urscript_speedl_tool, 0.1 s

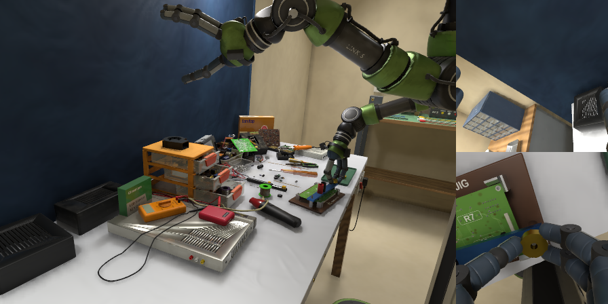R 417 416 1022, 1 100 0, 82 -1 57, 14, tips 0 -16 144, 12 15 146, -12 15 146. L -99 -20 628, -99 9 15, 15 83 53, 126, tips 0 75 145, 12 -74 147, -12 -74 147. Base. Camera 475, 1 30 95, 100 -3 0

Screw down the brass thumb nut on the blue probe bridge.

speedl(in_tool([0.000, 0.000, 0.000, -0.01, 0.01, 0.83]), a=5) # right
rq_move(255) # right
set_thumb([0.000, 0.000, 0.000]) # right
set_index([0.000, 0.000, 0.000]) # right
set_middle([0.000, 0.000, 0.000]) # right
speedl(in_tool([0.000, 0.000, 0.000, 0.00, 0.00, 0.00]), a=5) # left
rq_move(0) # left
set_thumb([0.000, 0.000, 0.000]) # left
set_index([0.000, 0.000, 0.000]) # left
set_middle([0.000, 0.000, 0.000]) # left
set_base([0.000, 0.000, 0.00])
